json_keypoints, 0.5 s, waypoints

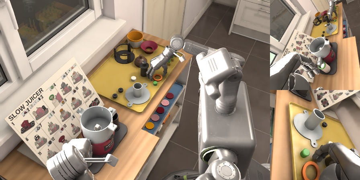R 281 -484 821, 0 0 -100, 87 49 0, 64, tips 15 7 125, 24 86 125, 6 87 126, -10 40 66, -21 39 59. L 460 260 1154, 0 0 -100, -20 98 0, 30, tips 15 -25 124, 24 -69 125, 6 -69 125, -10 -40 66, -21 -39 60. Base. Camera 261 667 1957, 8 -67 -74, -99 -13 0
{"right": {"points": [280.6, -483.0, 941.3, 244.1, -504.3, 821.4, 317.1, -462.8, 821.2], "thumb": [15.0, 7.2, 124.7], "index": [23.7, 86.0, 125.2], "middle": [6.2, 86.5, 125.6], "ring": [-9.6, 40.0, 65.6], "little": [-21.4, 38.6, 59.5]}, "left": {"points": [460.6, 260.0, 1273.7, 455.6, 283.8, 1153.6, 465.4, 235.2, 1153.8], "thumb": [15.0, -24.7, 124.1], "index": [23.8, -69.3, 125.4], "middle": [6.1, -69.3, 125.0], "ring": [-10.0, -40.1, 66.3], "little": [-21.5, -39.5, 59.6]}, "base": [0.0, 0.0, 0.000]}

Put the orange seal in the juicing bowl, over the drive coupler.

{"right": {"points": [279.8, -482.4, 937.9, 248.1, -501.8, 817.9, 313.0, -464.9, 818.0], "thumb": [15.0, 11.2, 124.7], "index": [23.7, 80.0, 125.2], "middle": [6.1, 81.2, 125.4], "ring": [-9.7, 40.0, 65.6], "little": [-21.2, 38.6, 59.6]}, "left": {"points": [460.7, 260.1, 1273.6, 455.5, 284.0, 1153.5, 465.3, 235.2, 1153.7], "thumb": [15.1, -24.8, 124.3], "index": [23.8, -69.4, 125.4], "middle": [6.8, -69.8, 125.1], "ring": [-10.0, -40.1, 66.8], "little": [-21.0, -39.7, 59.8]}, "base": [0.1, 0.0, 0.000]}
